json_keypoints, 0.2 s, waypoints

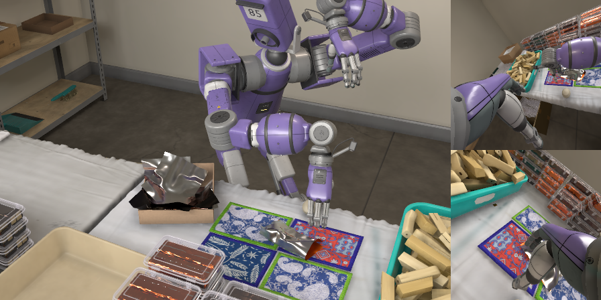R 651 -91 78, -12 15 -98, 81 -56 -18, 76, tips 14 1 125, 21 93 125, 4 93 125, -13 93 122. L 395 77 350, 0 0 -100, -100 0 0, 96, tips 15 12 123, 21 -106 124, 4 -106 125, -13 -107 122. Camera 1684 -754 1018, -80 29 -52, 35 94 -1
{"right": {"points": [665.5, -108.9, 195.9, 611.7, -64.6, 86.9, 689.8, -118.4, 69.2], "thumb": [14.5, 1.1, 124.6], "index": [20.9, 92.6, 125.3], "middle": [3.7, 92.6, 125.0], "ring": [-12.7, 93.3, 121.7]}, "left": {"points": [394.6, 76.9, 470.4, 336.5, 76.8, 350.4, 452.5, 76.8, 350.3], "thumb": [15.1, 12.0, 123.1], "index": [21.1, -105.7, 124.2], "middle": [4.0, -106.2, 125.3], "ring": [-12.5, -106.9, 121.6]}}

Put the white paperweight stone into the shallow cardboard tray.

{"right": {"points": [656.3, -104.5, 196.9, 597.5, -69.1, 87.3, 683.3, -110.3, 70.6], "thumb": [14.9, 1.3, 124.2], "index": [20.9, 92.8, 125.0], "middle": [3.8, 92.7, 125.0]}, "left": {"points": [394.5, 76.9, 470.4, 336.5, 76.8, 350.4, 452.5, 76.9, 350.4]}}
